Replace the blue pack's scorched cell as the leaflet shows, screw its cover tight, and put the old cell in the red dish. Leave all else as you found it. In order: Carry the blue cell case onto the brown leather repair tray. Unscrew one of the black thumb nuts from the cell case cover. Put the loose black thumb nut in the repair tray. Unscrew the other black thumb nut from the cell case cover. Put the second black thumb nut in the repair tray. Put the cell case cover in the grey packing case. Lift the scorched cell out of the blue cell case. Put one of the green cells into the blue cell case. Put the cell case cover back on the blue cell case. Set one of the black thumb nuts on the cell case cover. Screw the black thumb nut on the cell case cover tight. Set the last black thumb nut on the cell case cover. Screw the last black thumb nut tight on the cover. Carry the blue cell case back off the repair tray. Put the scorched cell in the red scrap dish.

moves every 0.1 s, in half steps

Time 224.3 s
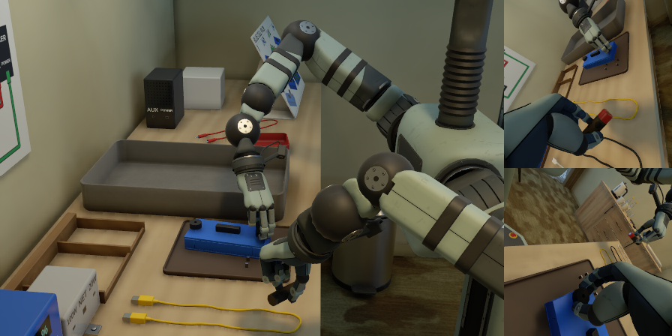C523 R504640505500600501516501401019t512524604i520555605m506556604r492534549e528562584 L512624432500600500567500426005t513473604i513448605m505462553r492463547e580587377

R503500501500610500500r500501498
R503500501500592500500t503511497e516488513
R501500502500550500500
R501500502
Rt502507499i499496499m501496499r500501499
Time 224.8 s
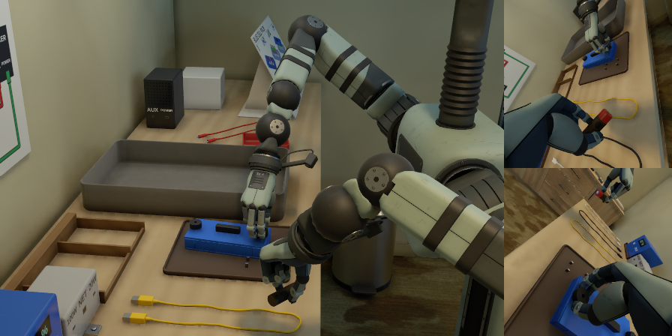C523 R504640505501600501463501407018t513524604i520555605m505555604r492535548e531560589 L512624432500600500567500426005t513473604i513448605m505462553r492463547e580586377

Rm501497499
R503502501501506502500t501511497i499494498m500495498
R503506503501520502500t502518494i499491497m499492497
R503508503500532500500t502522492i499490497m499490496
R501510504500536500500t503524491i499489497m500489496
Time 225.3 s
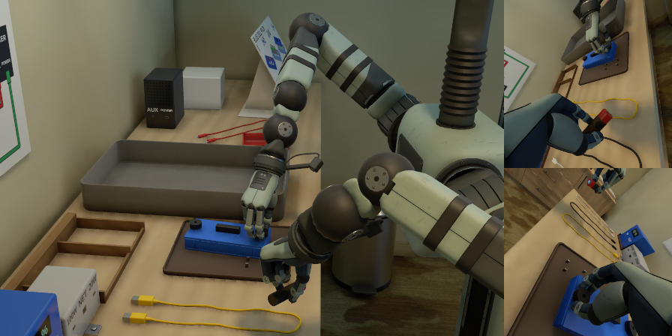C523 R504640505500600500448500414017t512525604i520554605m504555604r492536547e532558587 L512624432500600500567500426005t513473604i513448605m505462553r492463547e580586377

R501510504500538500500t503524490i498488496
R501508504502538499500
R503510503502538499500t504524490
R503510503502538499500
R501510504502538499500
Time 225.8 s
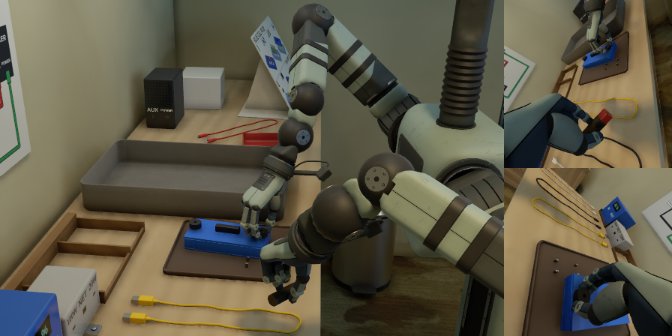C523 R504640505500600500422500438017t513525604i519554605m505555604r492536547e533552578 L512624432500600500567500426005t513473604i513448605m505462553r492463547e580586377

R501510504502538499500
R503510503502538499500
R503512503502536499500
R501510504502538499500
R501510504502538499500
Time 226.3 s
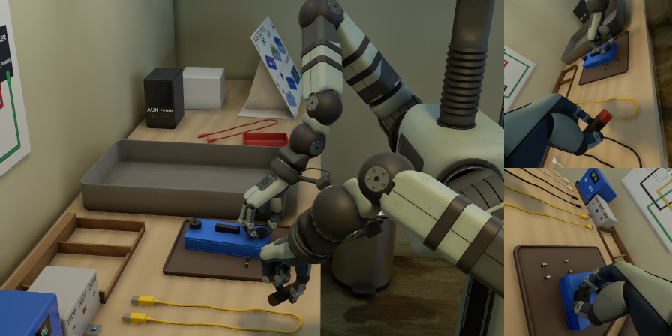C523 R504640505500600500405500469017t513525604i519554605m505555604r492536547e535545563 L512624432500600500567500426005t513473604i513448605m505462553r492463547e579586377

R501510504500538500500
R502510506499538498500
R503510503501538497500
R503510503502538499500
R503510503502538499500
